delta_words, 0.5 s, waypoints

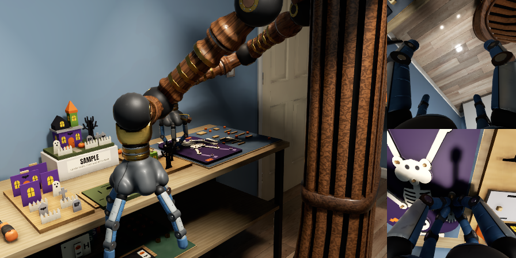R -117 520 1653, 0 100 1, -100 0 -5, 13, tips 0 -17 177, 16 1 178, 1 16 178, -16 -1 177. L -136 433 729, 0 100 0, 53 0 85, 195, tips 0 110 179, 110 0 179, 0 -110 179, -110 0 179. Base. Camera 559, -1 26 97, 100 4 0

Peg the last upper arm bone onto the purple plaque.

R right 3 up 14 away 2 tipaway 0 open 16t500493501i509499501m499509501r491501501 L right 0 tipaway 0 B500500500
